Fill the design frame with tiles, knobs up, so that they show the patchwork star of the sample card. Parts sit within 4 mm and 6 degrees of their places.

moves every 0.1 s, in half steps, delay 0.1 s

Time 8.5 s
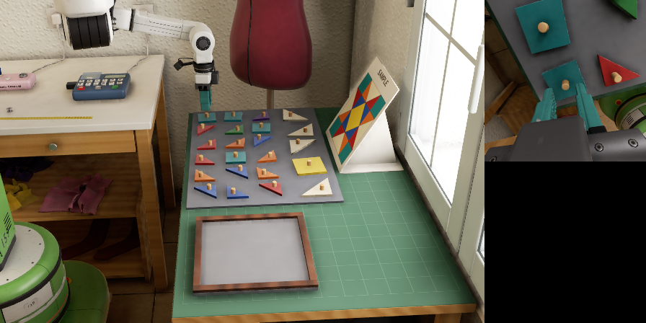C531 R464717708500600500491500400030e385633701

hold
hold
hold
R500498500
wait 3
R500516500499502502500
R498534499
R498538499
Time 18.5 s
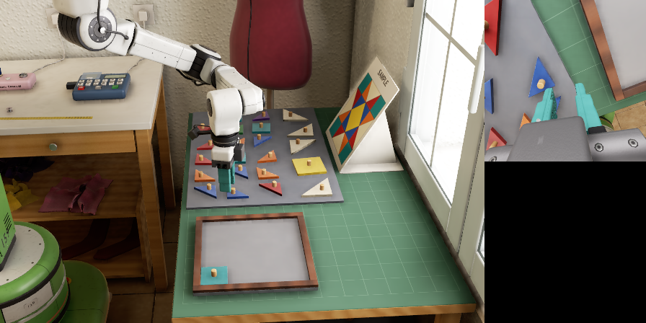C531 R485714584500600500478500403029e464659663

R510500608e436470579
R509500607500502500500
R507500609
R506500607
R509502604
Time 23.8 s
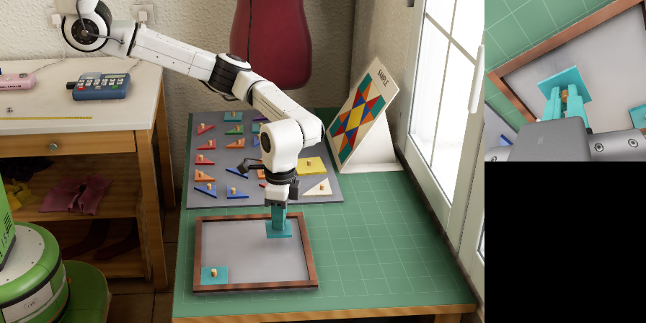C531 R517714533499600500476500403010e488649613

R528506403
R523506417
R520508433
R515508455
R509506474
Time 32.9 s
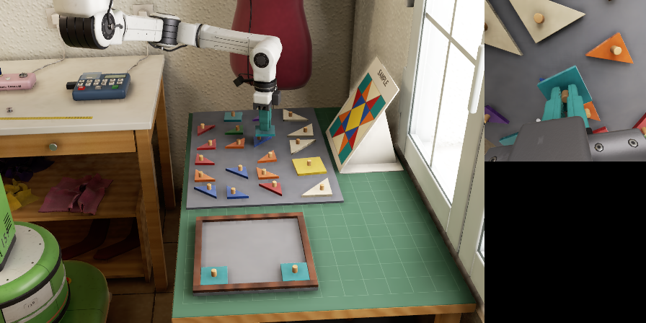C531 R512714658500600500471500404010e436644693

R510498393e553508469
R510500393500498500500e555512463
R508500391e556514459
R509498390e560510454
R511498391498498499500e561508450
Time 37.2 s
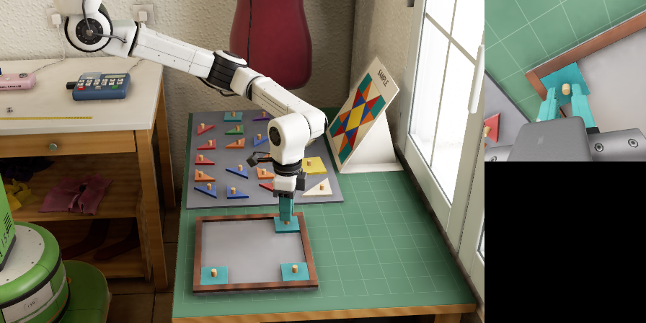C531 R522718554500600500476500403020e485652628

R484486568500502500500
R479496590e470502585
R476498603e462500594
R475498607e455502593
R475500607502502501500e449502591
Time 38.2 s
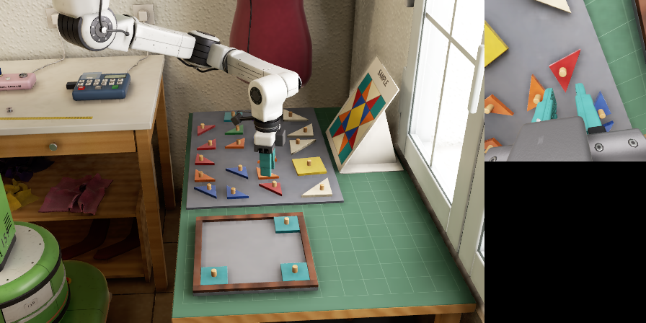C531 R511714602501600500474500403029e464651670

R475498607
R475500607e428484560
R475500607500502500500e427480556
R475498607e426478550
R475500607
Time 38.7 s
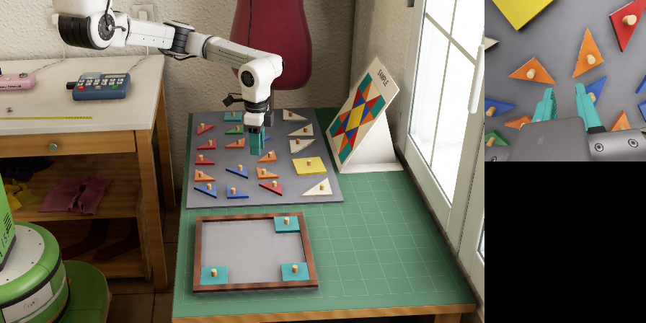C531 R505714630500600500472500404029e445648687

R476500608
R475500607502502501500
R475498607
R475500607500502500500e438480524
R475500607
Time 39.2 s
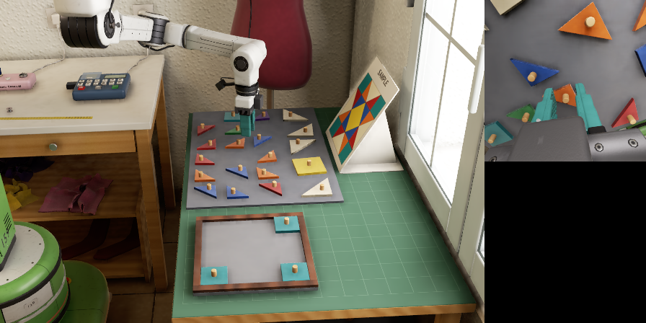C531 R498714658500600500471500404029e425644696

R475500607
R476500608500502500500
R475500607
R476504603e464484509
R477506598
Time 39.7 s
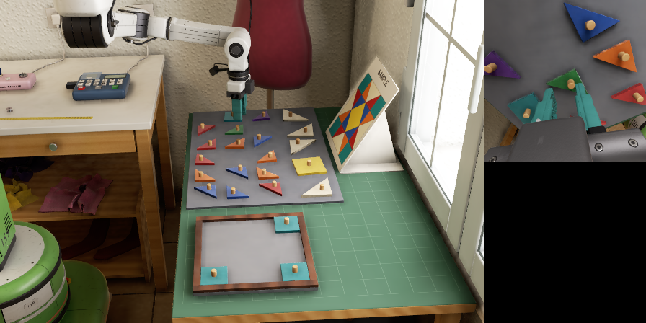C531 R491714687500600499470499405029e411641700

R480506585502502501500
R484506568
R490506546
R493506530
hold
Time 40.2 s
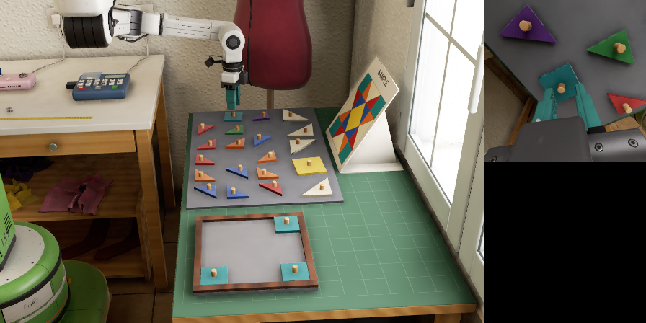C531 R487716707499600500469500405029e407640701

R499500504
hold
R500500500
hold
R498510499
R500526497
R500534497
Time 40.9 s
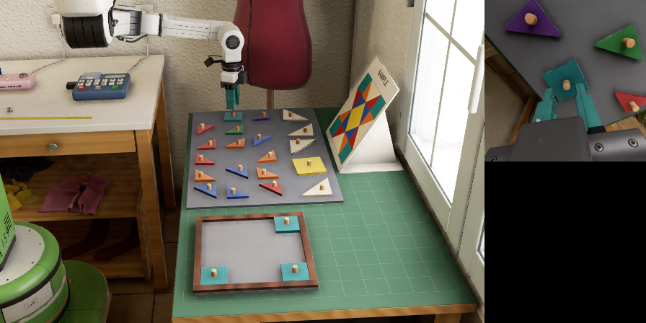C531 R486717709500600500469500405029e406640701

R500534497
R498524499501500498471
R498514499
R500504500
hold
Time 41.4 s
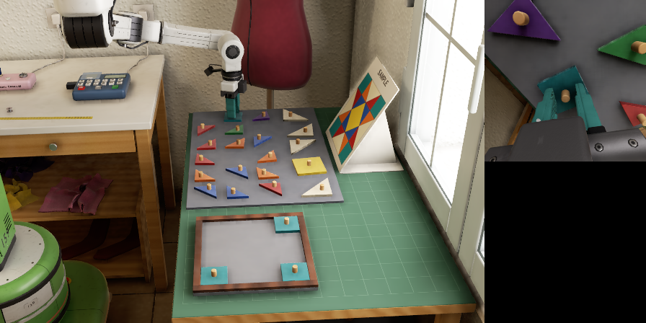C531 R486725708500600500469500405025e407644699

hold
hold
hold
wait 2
R500484500e499486504
R500468497e496478507
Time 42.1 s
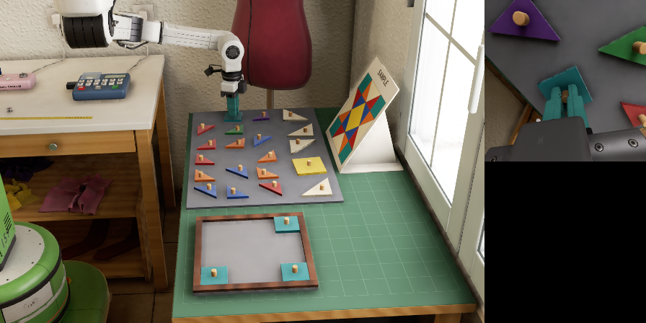C531 R486725708500600500469500405010e407644699

R499456489e494478508
R498456475497500500500e491478508
R496464452
R496476431499498502500
R495488410
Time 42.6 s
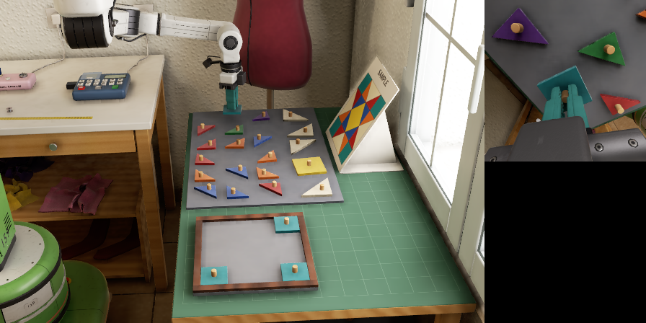C531 R486715701500600500469500405010e405639701

R495496398
R494500390500498500500e510506498
R494498390
R494498390
R495500391
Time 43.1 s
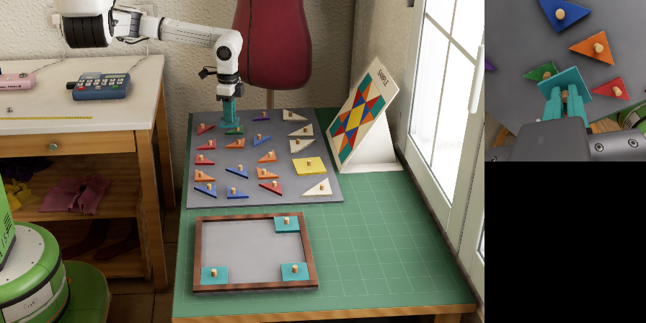C531 R484714674500600500470500405010e407641701

R495500391500498500500
R494500390
R494500390e553522484
R493498391499498502500e558522481
R493498391e563526475
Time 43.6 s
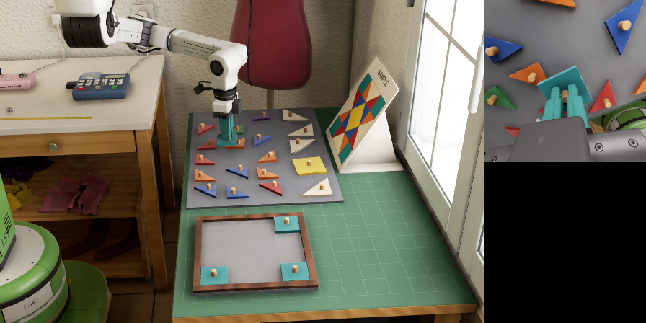C531 R483714645500600501471501404010e417647697

R494500390e567532468
R495500391e572534461
R495500391498498499500e573534454
R494500393
R493498391
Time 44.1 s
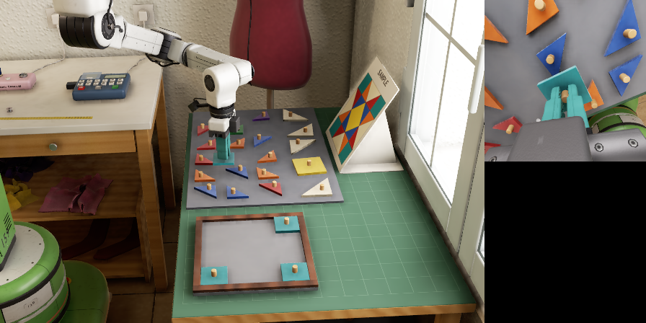C531 R481714616500600500473500404010e435655688

R494498390500498500500
R494500390
R495500391e574528416
R494500393e581506417
R494500390498498499500e584492414
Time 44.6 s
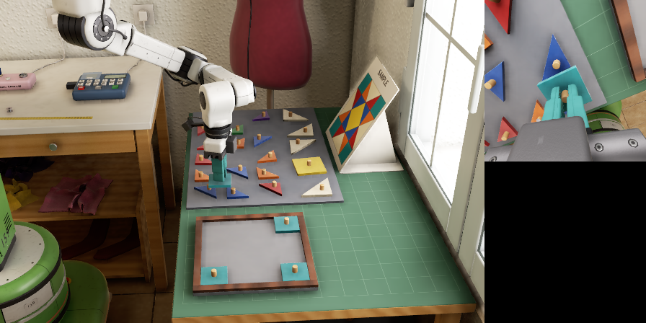C531 R480714588500600500474500403010e455664669

R493502391e569500406
R493504394e552512402
R495506401e539516405
R496508415500498500500e529514417
R496508431e520510433
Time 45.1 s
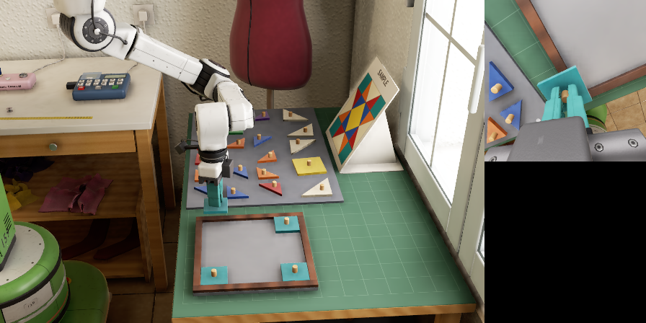C531 R478715560500600500475500403010e472665645

R497508451e512506455
R499508470
R500504487
hold
hold
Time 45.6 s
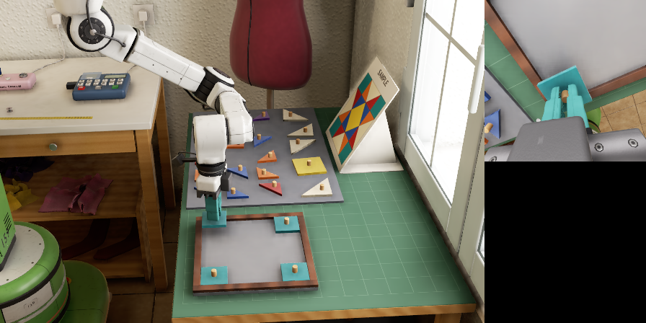C531 R478717551500600500476500403010e475667633

hold
R500512500
R499526502500498500500
R499528502
R499522502
R499516502
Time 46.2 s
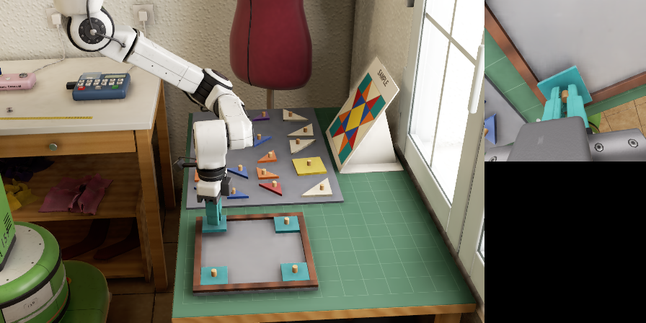C531 R478721551500600500477500403010e474668634

R499512502
R499506502
R499502502500500500510
R499500502
hold
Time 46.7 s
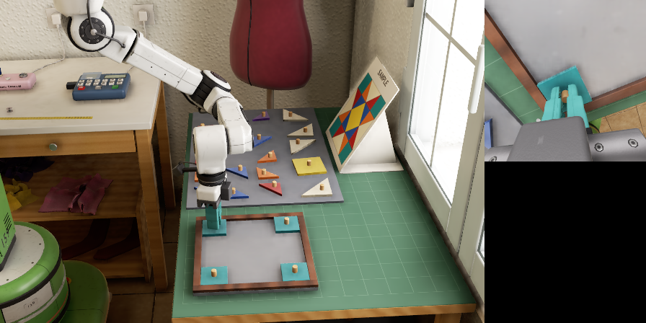C531 R477724552500600500477500403010e473670634

hold
hold
hold
hold
hold
R498484499
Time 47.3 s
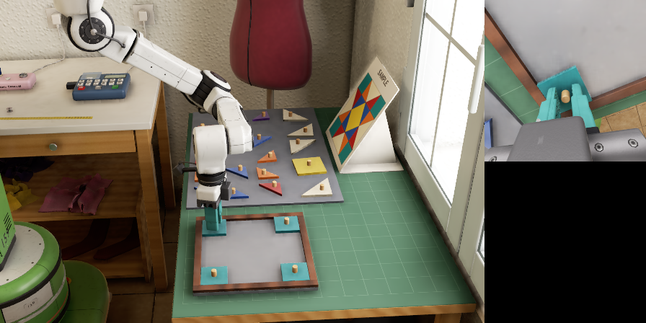C531 R477724552500600500477500403020e473670634

R500468500
R509458505
R521456512500502500509e517474511
R537468524e513472522
R555486534500502500500e507476529
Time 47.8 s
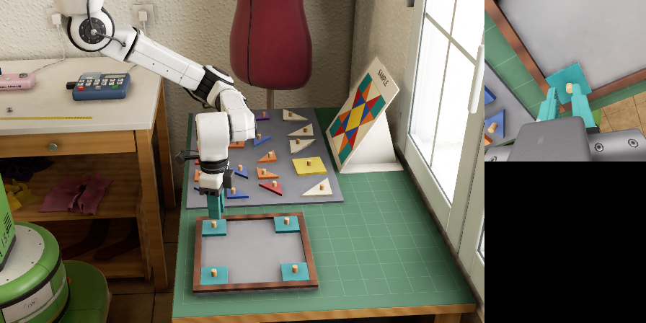C531 R480715553500600500476500403020e475666635

R572498542500504500500e501478535
R585498548e501476535
R588498551500502500500e501476533
R588500551500502500500e502478528
R587500553500504500500e503478524
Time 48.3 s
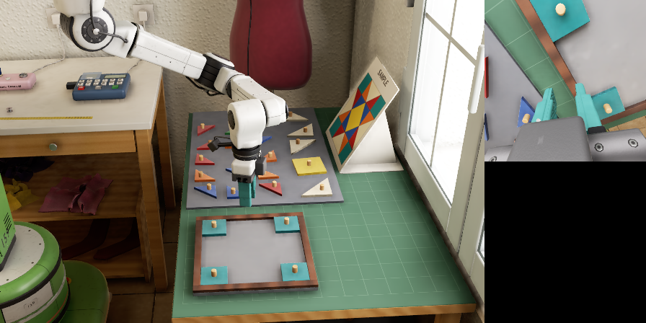C531 R501714565500600500474500404029e476660643

R588498551500504500500e506476518
R588498551e507476514
R588500551500502500500
R588502554501504498500
R588502551500504497500
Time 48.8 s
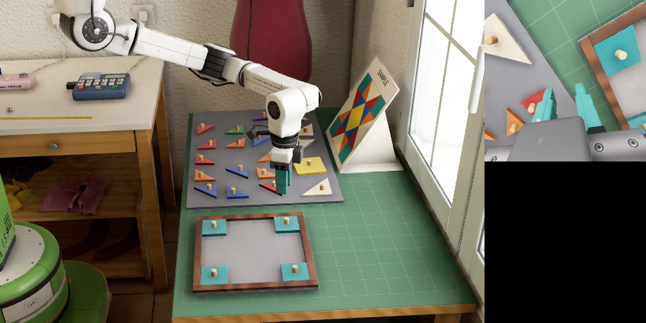C531 R524714579499600500471500404029e478654647

R584502550
R579504546500502500500
R569506540500504500500e517480483
R557508532e516482485
R539506522
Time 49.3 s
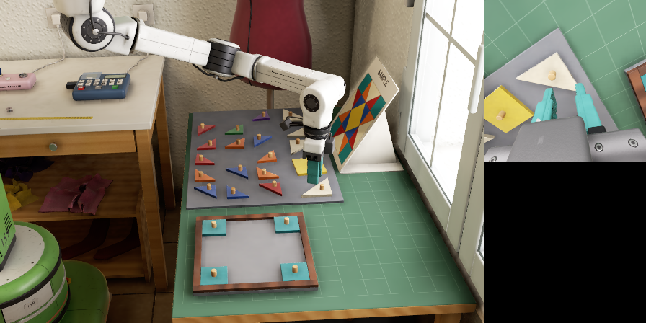C531 R544716591499600500468499405029e481649645

R522506514501502498500
R510502506
hold
hold
hold
R500516497
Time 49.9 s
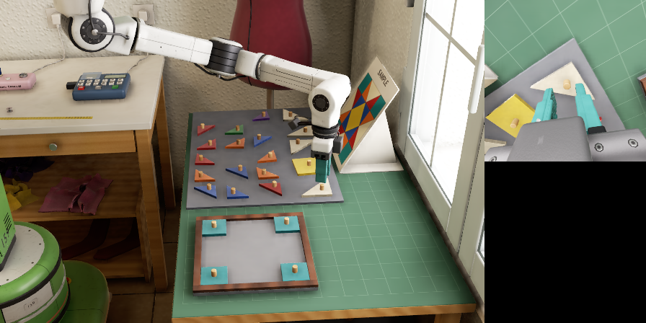C531 R549717593500600500467500406029e483648643

R500534494
R498538496
R498530499498500499471
R500518500
R500508500
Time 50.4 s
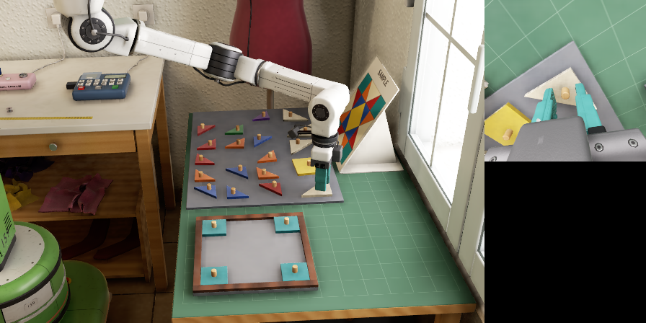C531 R548724593500600500467500406029e482651641

hold
hold
hold
hold
R500500500
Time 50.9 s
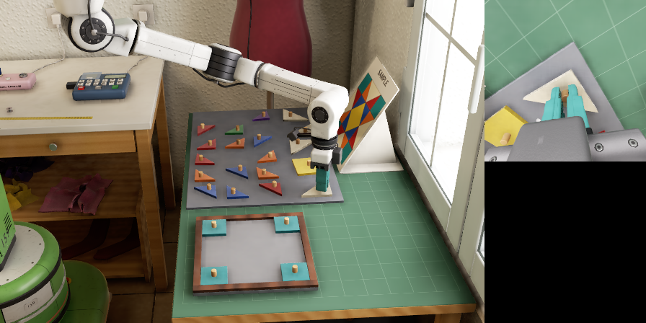C531 R549725593500600499467500406010e482652640

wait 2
R500484500
R498468499502498501500
R492456494502494501500
R482456484500492500500
R466464472500486500500e498490514
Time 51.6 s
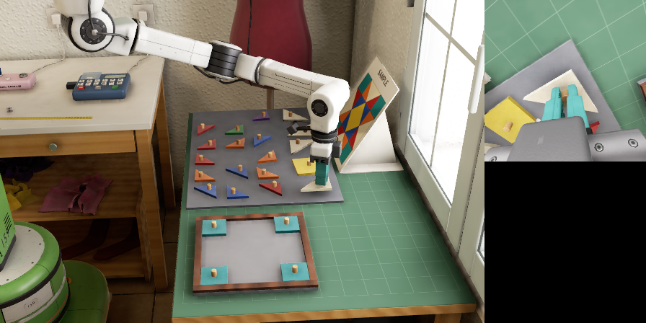C531 R547718592500600500470500405010e483650641

R451476456500480500500
R434488442500478500500
R425496434500478500500
R422498431500478503500
R423498430500478503500e497520482
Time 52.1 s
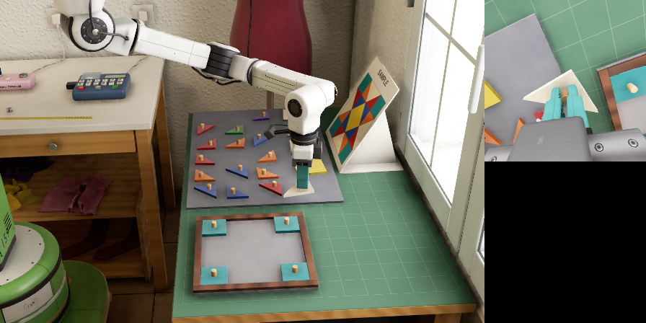C531 R532714578501600500487500401010e481651643

R422500431500478500500e498518477
R420500430500478500500e498520475
R420500430499476502500
R423500430499476502500
R423498430500478500500
